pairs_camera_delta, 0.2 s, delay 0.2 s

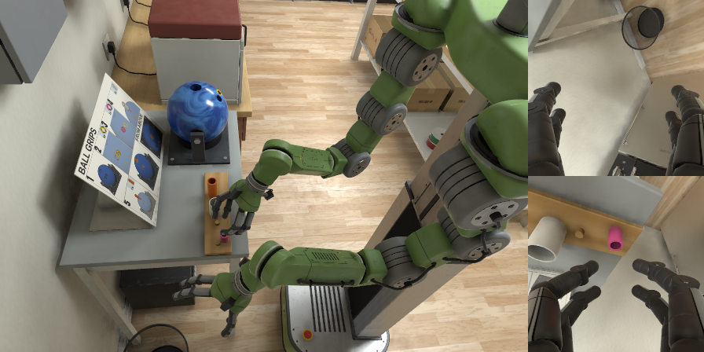R -109 131 958, -56 70 44, 47 71 -53, 39, tips 18 -28 146, 18 28 147, -18 28 147, -18 -28 147. L -142 317 821, -63 56 54, 73 66 18, 126, tips 18 74 147, 18 -74 147, -18 -74 147, -18 74 147. Camera 933, 9 -64 -77

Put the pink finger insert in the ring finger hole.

R: position x=-11 y=+26 z=+25 grip=-1 thumb thumb_x=+0 thumb_y=+0 thumb_z=+0 index index_x=+0 index_y=+0 index_z=+0 middle middle_x=+0 middle_y=+1 middle_z=+0 ring ring_x=+0 ring_y=+0 ring_z=+0 | L: position x=+0 y=+0 z=+0 rotation rx=+0.0 ry=-0.1 rz=+0.0
